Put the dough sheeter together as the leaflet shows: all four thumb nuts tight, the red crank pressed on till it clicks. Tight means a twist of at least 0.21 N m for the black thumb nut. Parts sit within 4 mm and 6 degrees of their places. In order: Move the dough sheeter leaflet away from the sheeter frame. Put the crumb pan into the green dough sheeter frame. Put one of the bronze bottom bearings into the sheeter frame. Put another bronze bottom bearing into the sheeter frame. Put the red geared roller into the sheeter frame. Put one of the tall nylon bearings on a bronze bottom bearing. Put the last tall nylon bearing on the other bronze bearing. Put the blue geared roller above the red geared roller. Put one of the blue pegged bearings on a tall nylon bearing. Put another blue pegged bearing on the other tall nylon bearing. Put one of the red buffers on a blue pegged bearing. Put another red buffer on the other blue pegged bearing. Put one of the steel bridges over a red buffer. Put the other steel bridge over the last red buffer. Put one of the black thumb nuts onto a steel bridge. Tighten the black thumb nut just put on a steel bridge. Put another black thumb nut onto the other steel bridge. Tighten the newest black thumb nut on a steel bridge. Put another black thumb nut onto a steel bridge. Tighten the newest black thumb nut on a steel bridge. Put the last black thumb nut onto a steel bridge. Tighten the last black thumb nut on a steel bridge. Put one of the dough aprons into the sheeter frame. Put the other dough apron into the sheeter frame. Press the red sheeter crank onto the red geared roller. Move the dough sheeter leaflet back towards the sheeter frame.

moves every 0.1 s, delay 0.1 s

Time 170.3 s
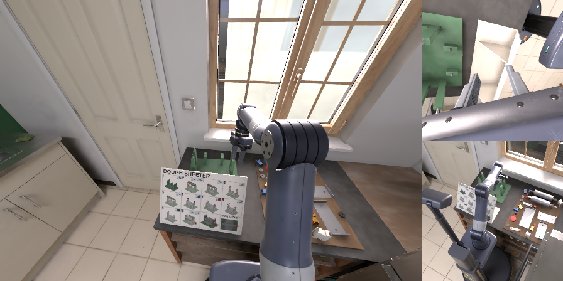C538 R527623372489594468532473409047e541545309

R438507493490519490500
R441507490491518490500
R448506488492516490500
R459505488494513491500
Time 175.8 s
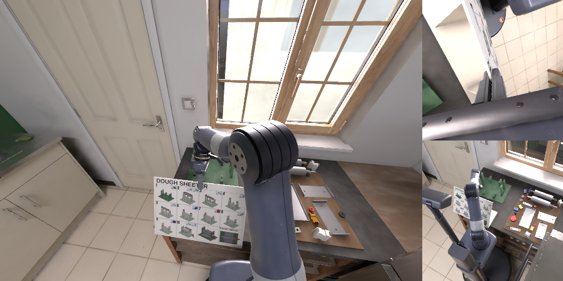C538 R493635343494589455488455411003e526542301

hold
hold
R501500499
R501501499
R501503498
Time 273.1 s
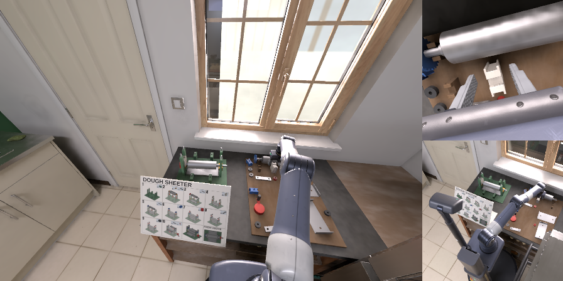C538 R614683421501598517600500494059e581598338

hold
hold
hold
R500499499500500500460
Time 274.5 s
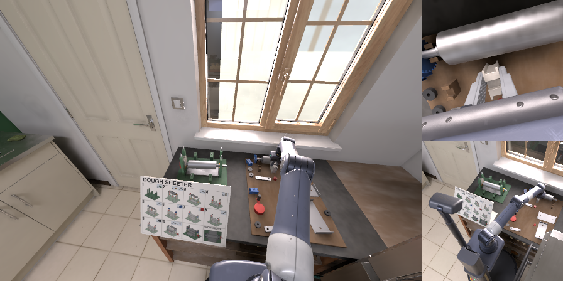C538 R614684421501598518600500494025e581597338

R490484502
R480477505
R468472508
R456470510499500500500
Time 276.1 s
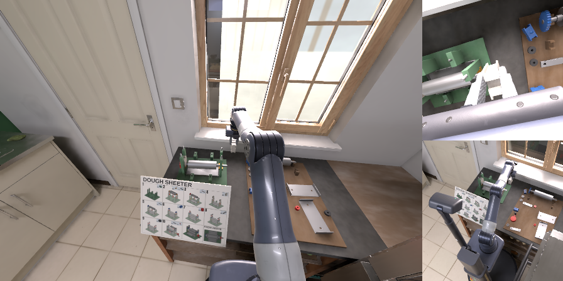C538 R534635423501598518600500494025e540565330

R461488487
R472501489
R486513493
R495519496
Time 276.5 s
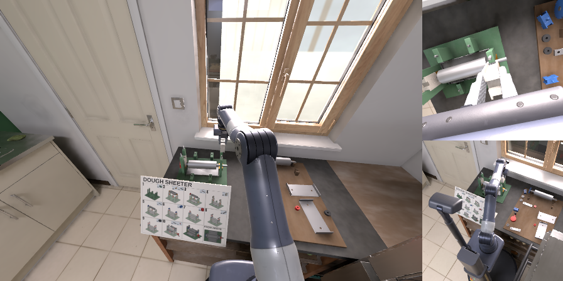C538 R521635419501598518600500494025e534562327

R500517498
R500511499
hold
R501501499
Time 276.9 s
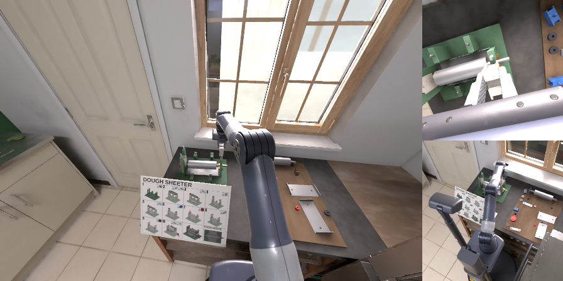C538 R520641419501598518600500494025e534563328

hold
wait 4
R502500498501501500500
R502502498
R502502499
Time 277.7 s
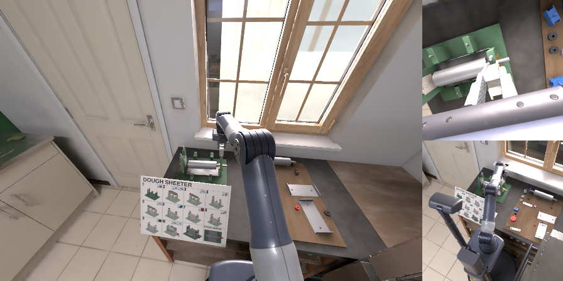C538 R521642419501598518600500493025e534563327

R501503499
R501503499
R500503498
R501503499
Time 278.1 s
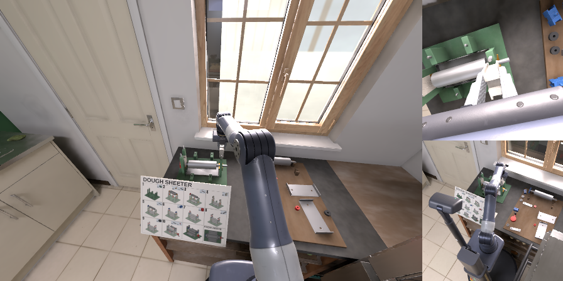C538 R521643419501598518600500493025e534563328

R501502499
hold
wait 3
R501499499
R501503499
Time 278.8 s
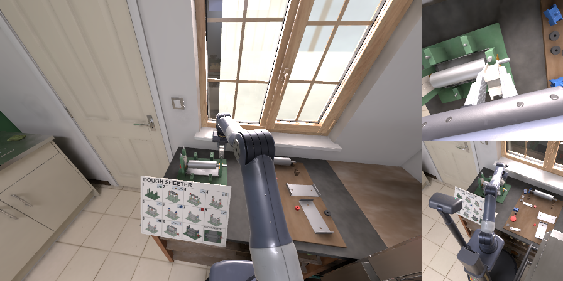C538 R521644419501598518600500493025e534563328

R501509499
R501518499
R501524499
R501527499
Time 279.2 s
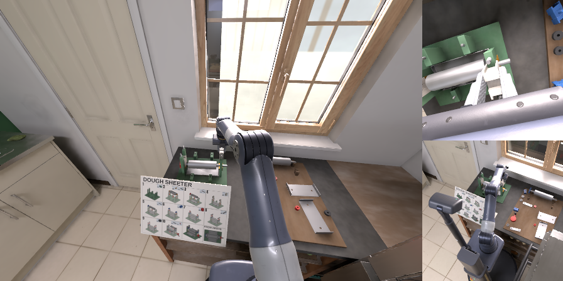C538 R521652419501598518600500493025e533566330

R500528499
R501528499
R501526499
R501520499
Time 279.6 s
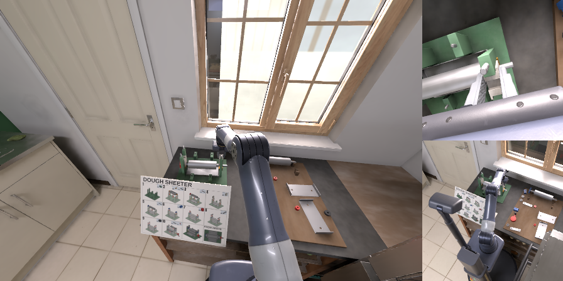C538 R521664419501598518600500493025e533570333

R501513499
R501507499
R501503499
hold
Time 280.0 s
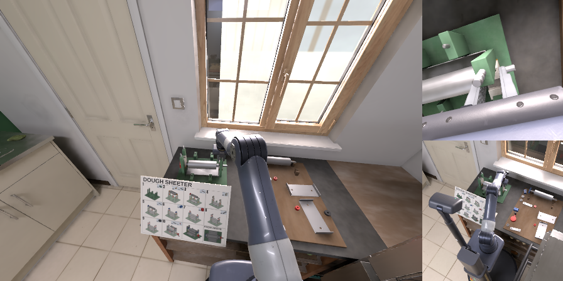C538 R521668419501598518600500494025e533572334

hold
R500500499500500500540
R500500499500500500540
R500500499500500500540
R500500500500500501540
R500500499500500501540
R501500499500500500537
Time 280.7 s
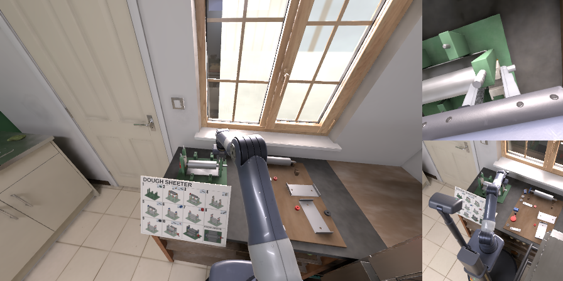C538 R521669419500598518600501494039e533573334

hold
hold
hold
hold
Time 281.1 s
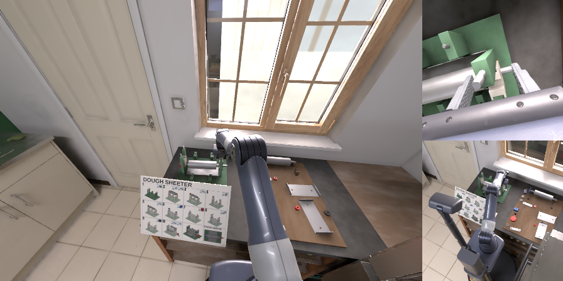C538 R521669419501598518600500494067e533573334

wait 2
R501497499
R501493498
R501483497
R500472496
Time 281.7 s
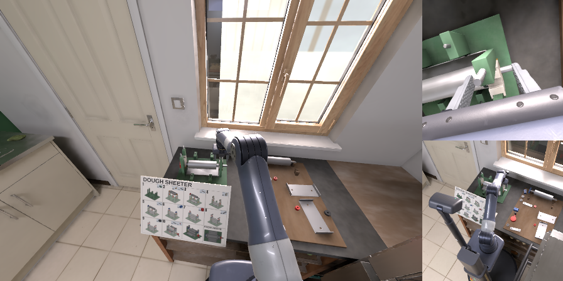C538 R521665419501598518600500493067e533571333

R501460496
R502449498500501500500
R508451501501504501500
R517461505502509503500
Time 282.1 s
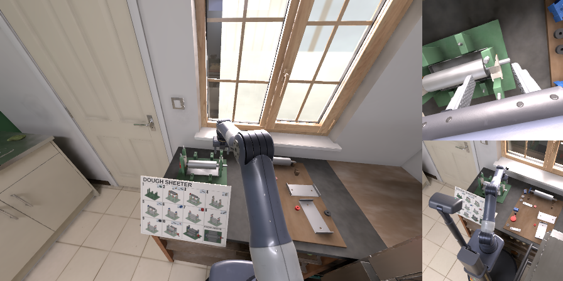C538 R522646418501598519600501491067e535563328

R531480510503515505500
R544498515504522507500
R554513516505526509500
R559519515506528510500
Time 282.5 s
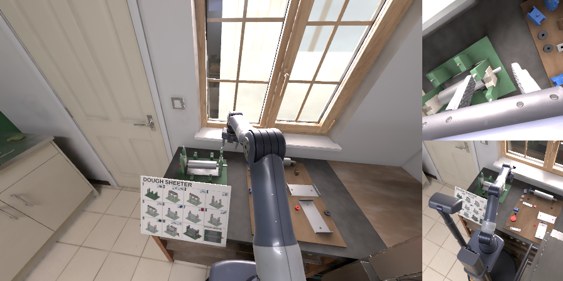C538 R540644424497597525592512462067e544563329

R561520513506529509500
R562521510506529509500
R563521508507529509500
R564520505507528509500
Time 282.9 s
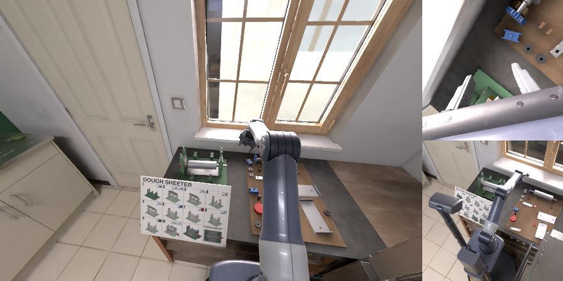C538 R566653430496594535564529429067e557568331

R564519503507527508500
R564520499506527508500
R564519496507527509500
R564518494507526508500
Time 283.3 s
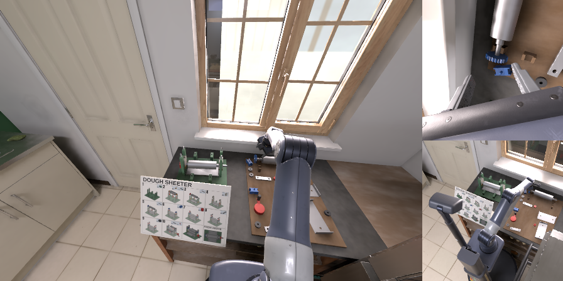C538 R594662430500590544526543413067e570573331

R561518492507525507500
R554516491507523507500
R543512491505518505500
R529507493503511503500
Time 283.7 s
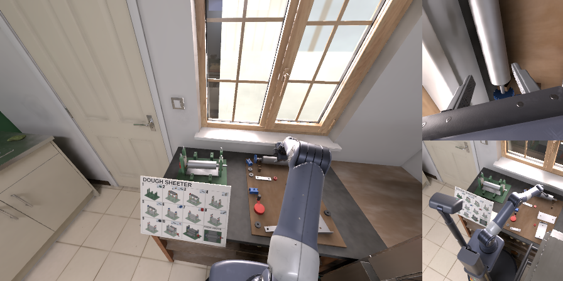C538 R618669427507586551491552415067e581578330

R515503496502506501500
hold
R500499499
R499499499500500500500
